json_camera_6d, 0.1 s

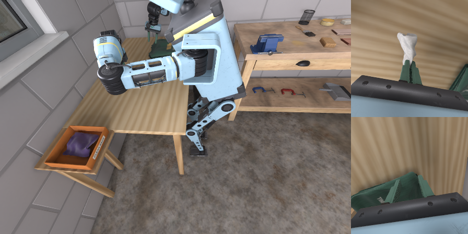R -179 -595 1140, -18 61 78, -98 -20 -7, 44. L -316 -289 914, 6 51 86, 11 -86 50, 3. Base. Camera 1481, -8 -63 -77
{"right": {"position": [-0.179, -0.595, 1.140], "rotation": [-0.112, 0.771, -0.627, -0.978, -0.198, -0.068], "gripper": 0.044}, "left": {"position": [-0.316, -0.289, 0.914], "rotation": [-0.992, -0.062, 0.108, 0.108, -0.859, 0.501], "gripper": 0.003}, "base": [0.000, 0.000, 0.000]}

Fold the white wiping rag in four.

{"right": {"position": [-0.179, -0.595, 1.140], "rotation": [-0.110, 0.770, -0.628, -0.978, -0.196, -0.068], "gripper": 0.045}, "left": {"position": [-0.316, -0.287, 0.916], "rotation": [-0.992, -0.061, 0.107, 0.107, -0.859, 0.500], "gripper": 0.000}, "base": [0.000, 0.000, 0.000]}
